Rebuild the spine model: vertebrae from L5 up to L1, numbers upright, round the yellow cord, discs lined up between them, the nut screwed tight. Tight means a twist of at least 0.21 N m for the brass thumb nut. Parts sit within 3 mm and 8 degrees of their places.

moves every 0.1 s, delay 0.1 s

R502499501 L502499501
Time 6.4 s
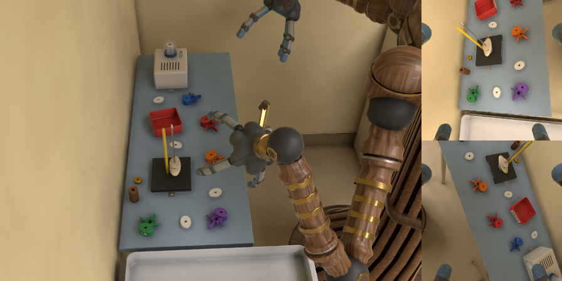C545 R541731593453579461444507583195t500390679i609500679m500609679r391500679e607732701 L513741480462570561578488561195t500610679i610500679m500390679r390500679e586781408

B502497502
B506488508
R501500502 B513476516
B519466524
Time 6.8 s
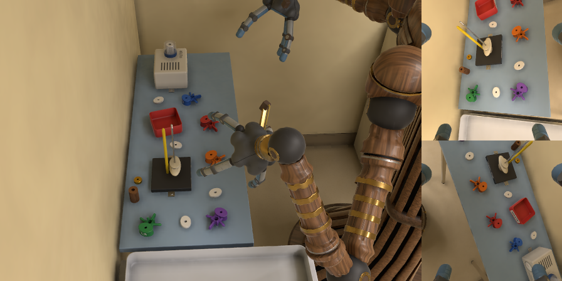C545 R540730594453579460443507582195t500390679i609500679m500609679r391500679e605732703 L514742481461569561577488563195t500610679i610500679m500390679r390500679e587781410

B524457529
B527451533
B530448536
B530448537
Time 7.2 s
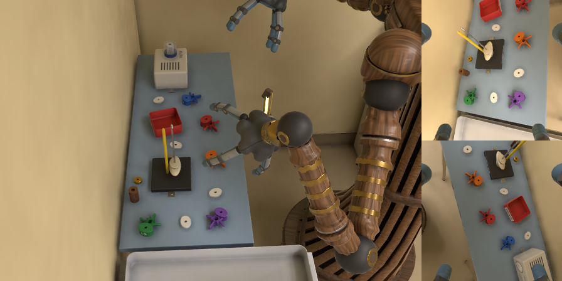C545 R531731607457579456435508576195t500390679i609500679m500609679r391500679e589732719 L516741492456570557571488569195t500610679i610500679m500390679r390500679e595781425

B529449535
B526454532
B522461527
B516471521
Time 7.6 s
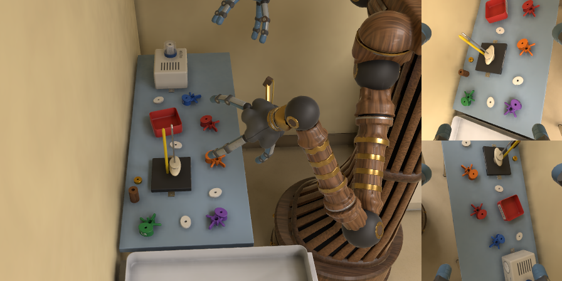C545 R521731617462579451428508569195t500390679i609500679m500609679r391500679e564732735 L518741501450570552563488577195t500610679i610500679m500390679r390500679e604781444

B510481513
L502500496 B504492506
hold
hold
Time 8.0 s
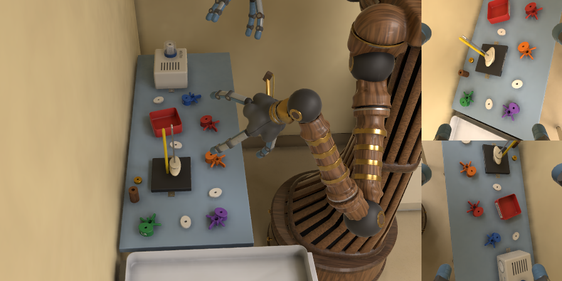C545 R517731621464579450425508566195t500390679i609500679m500609679r391500679e554732741 L518741505448570550561488579195t500610679i610500679m500390679r390500679e607781452

hold
hold
hold
hold
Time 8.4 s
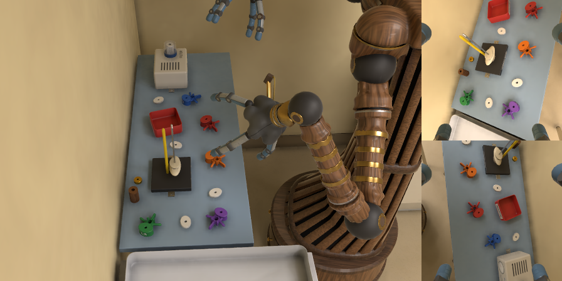C545 R517731619464579450425507566195t500390679i609500679m500609679r391500679e555732741 L518741503449569550561488579195t500610679i610500679m500390679r390500679e607781452

hold
hold
hold
hold
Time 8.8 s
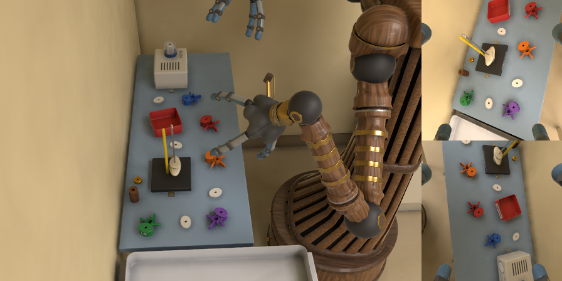C545 R517731620464579450425507566195t500390679i609500679m500609679r391500679e555732741 L518741504449569550561488579195t500610679i610500679m500390679r390500679e607781452

Re495515492
Re490528483
Re488531478
Re488529476
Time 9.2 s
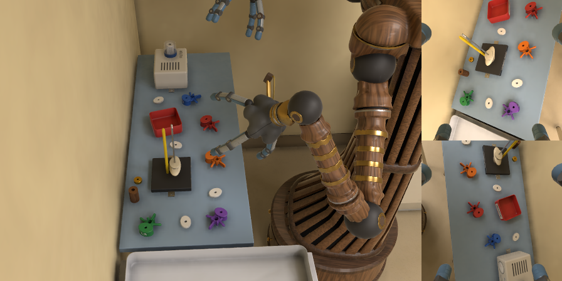C545 R517730620464579450425508566195t500390679i609500679m500609679r391500679e553738737 L518741504449570550561488579195t500610679i610500679m500390679r390500679e607781452

Re488528474
Re489526474
Re490524473
Re491522473
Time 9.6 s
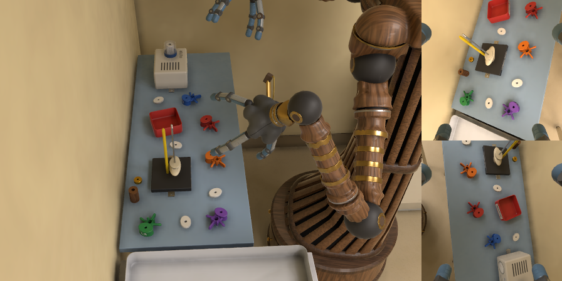C545 R517731620464579450425508566195t500390679i609500679m500609679r391500679e548750726 L518741504449570550561488579195t500610679i610500679m500390679r390500679e607781452

Re494514482
hold
hold
hold
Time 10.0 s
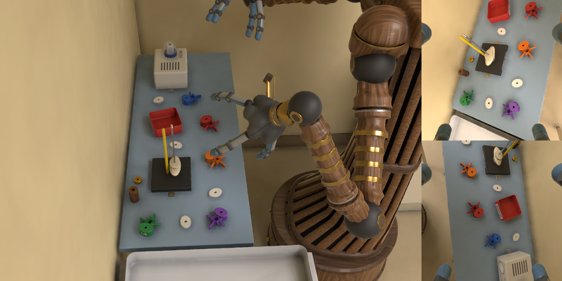C545 R517731620464579450425508566195t500390679i609500679m500609679r391500679e545757719 L518742504449570550561488579195t500610679i610500679m500390679r390500679e607781452

R499506511500500502500e514501518 L497496510t500498501i497500501m500503501r503500501
R495514522499501504500e531505536 L491495519499501500500t500492503i487500504m500513504r513500504
R492521535498502505500e542523534 L488500526497502501500t500495500i495500500m500505500r505500500
R490527543498501506500e550542522 L486507529496503502500t500494502i491500503m500509503r509500503
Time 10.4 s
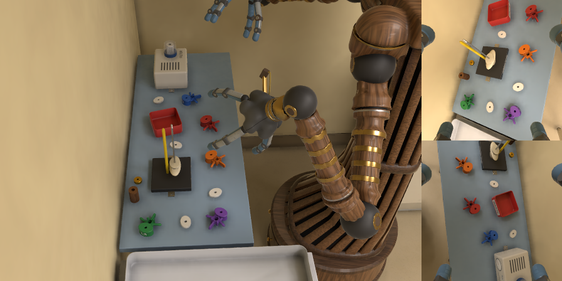C545 R515735626460577451426505567195t500390679i609500679m500609679r391500679e552757727 L515741509449570550561489578188t500605681i603500681m500397681r397500681e603779451

R488530545498501507500 L486511530495505502500t500503498i504500498m500496498r496500498
R488530545498502507500 L486513528493506502500t500500498i500500498m500500498r500500498e479497503
R488530545499502507500 L486514528492508502500t500499498i502500497m500498497r498500497e485487494
R488530546499502507500 L486514528491509502500t500495500i498500499m500502499r502500499e485482492
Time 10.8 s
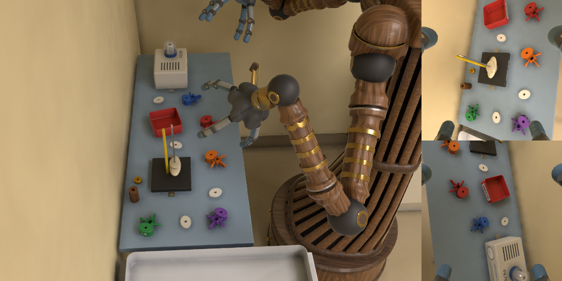C545 R509748645452571449427499568195t500390679i609500679m500609679r391500679e576778733 L508746522452574547568497573186t500604679i602500680m500398680r398500680e594778452

R488530546499503507500 L487513527490510503500t500494500i496500500m500504500r504500500e478486498
R488530546498503507500 L487514528490510503500i495500500m500505500r505500500e473491503
R488531545499502507500 L486515528490510502500t500497500i495500500m500505500r505500500e471492505
R487531545499502507500 L485515528491511502500t500496500i496500500m500504500r504500500e471491506
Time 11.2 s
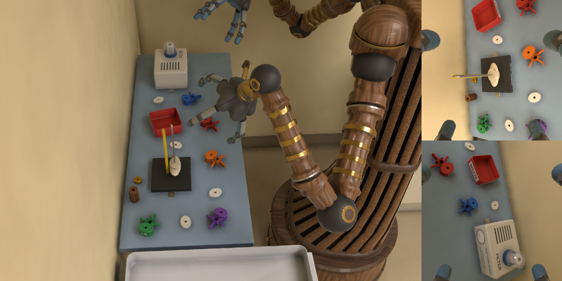C545 R503761666443563448429493570195t500390679i609500679m500609679r391500679e599797727 L502753534456579543578510561175t500597679i597500679m500403679r403500679e585772451

R487531545499503507500 L486515527491511502500t500498500i496500500m500504500r504500500
R488530545499503507500 L486514527491510502500t500496500i496500500m500504500r504500500
R489529544499503506500 L486514527491511502500t500495500i495500500m500505500r505500500
R489527541499502506500e515511485 L486515528491511502500t500495500i495500500m500505500r505500500
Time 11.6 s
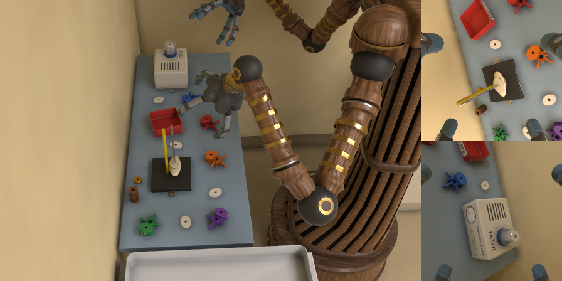C545 R496775685435555448432487572195t500390679i609500679m500609679r391500679e614809715 L495760546461584538587519545165t500593679i592500679m500408679r408500679e572768454

R492521531499502505500e511507491 L487515528491511502500t500493500i495500500m500505500r505500500
R495514521499502503500e506504493 L487515527492511501500t500496500i495500500m500505500r505500500
R498506511 L486514527492512501500t500494500i495500500m500505500r505500500
L486515527492512501500t500497500i495500500m500505500r505500500
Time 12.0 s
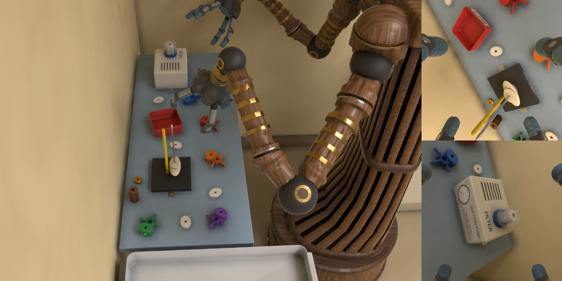C545 R492783698430550448434485574195t500390679i609500679m500609679r391500679e619813710 L488768558467588533593526526152t500586679i586500679m500414679r414500679e559763459

R501500500 L486515527492511501500t500494500i495500500m500505500r505500500e471487516
L486515527493512501500t500497500i495500500m500505500r505500500
L486514527493512500500t500494500i495500500m500505500r505500500
L486514527493512500500t500497500i495500500m500505500r505500500
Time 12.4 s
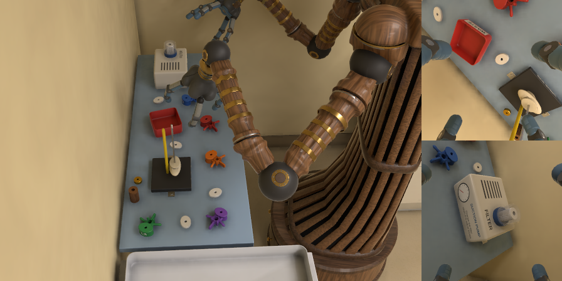C545 R492784698430550449434484574195t500390679i609500679m500609679r391500679e619813710 L482774568471591528596528507142t500581679i581500679m500419679r419500679e546757466

L486515527493512500500t500494500i495500500m500505500r505500500
L486515527493512500500t500497500i495500500m500505500r505500500
L487515528493512500500t500494500i495500500m500505500r505500500e475488525
L486514527494512500500t500497500i495500500m500505500r505500500e476487527
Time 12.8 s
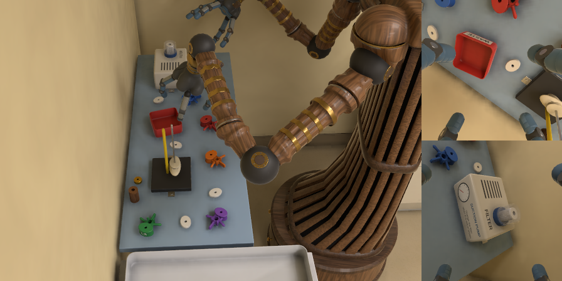C545 R492784698430550449434484574195t500390679i609500679m500609679r391500679e619813710 L475782582478595522595526483129t500575679i575500679m500425679r425500679e534753477

L486514527494513499500t500496500i495500500m500505500r505500500e478490528
L486514527494513499500t500496500i495500500m500505500r505500500e479490529
L486514527495513499500t500495500i495500500m500505500r505500500
L486513527495513499500t500495500i495500500m500505500r505500500
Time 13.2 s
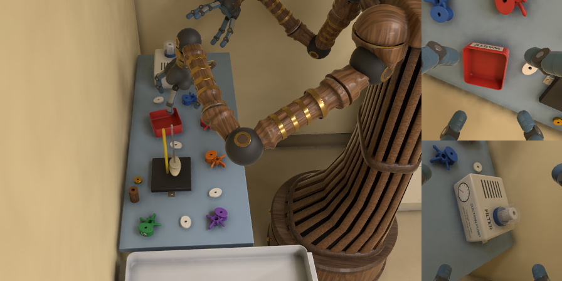C545 R492784698430550449434484574195t500390679i609500679m500609679r391500679e619813710 L468789594484597516590521462118t500569679i569500679m500431679r431500679e523747489

L485513527495513499500t500495500i495500500m500505500r505500500
L486514528495513499500t500495500i495500500m500505500r505500500
L486514528495512499500t500495500i495500500m500505500r505500500
L485513527495512499500t500495500i495500500m500505500r505500500e486490538
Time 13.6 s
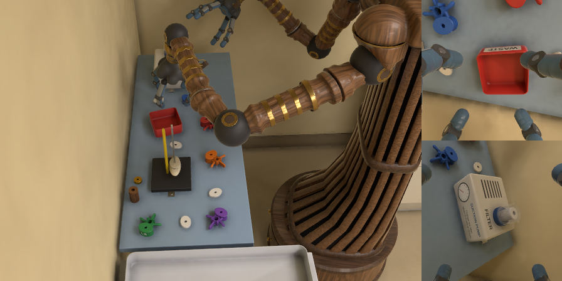C545 R492784698430550449434484574195t500390679i609500679m500609679r391500679e619813710 L461796607490599511581514443106t500563679i563500679m500437679r437500679e515744505

L485512527496513498500t500495500i495500500m500505500r505500500e487489540
L485512527496513498500t500495500i495500500m500505500r505500500
L485512527496512498500t500495500i495500500m500505500r505500500
L486512528497511498500t500495500i495500500m500505500r505500500
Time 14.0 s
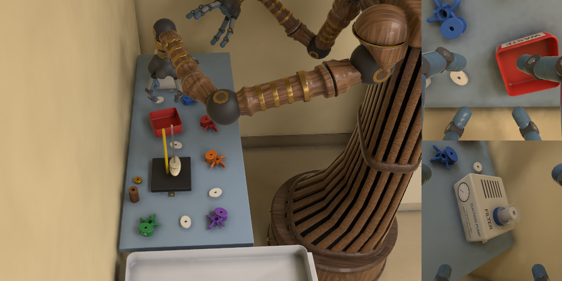C545 R492784698430550449434485574195t500390679i609500679m500609679r391500679e619813710 L454802619496600505568506427094t500556679i557500679m500443679r443500679e509739523

L486511528497510499500t500495500i495500500m500505500r505500500
L485510528498508499500t500495500i495500500m500505500r505500500
L485509528499505500500t500495500i495500500m500505500r505500500
L486510526499503501500t500496500i495500500m500505500r505500500
